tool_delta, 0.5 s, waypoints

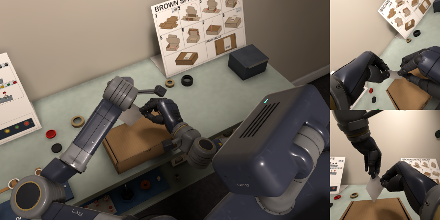R -80 774 662, -76 47 44, 2 -66 75, 0, tips 14 43 124, 22 50 125, 4 49 125, -13 47 122, -27 49 109. L -131 760 683, -7 99 13, 11 14 -98, 2, tips 15 -38 125, 21 -53 126, 4 -56 126, -13 -59 121, -28 -57 110. Base. Camera 1758, -2 76 65, 100 2 0

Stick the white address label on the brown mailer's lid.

R500500500t502508497i498493497m500498499r500501500l500500500 L500498500498498504498t504463481i498522490m501511495r500512500l500509499 B500500500
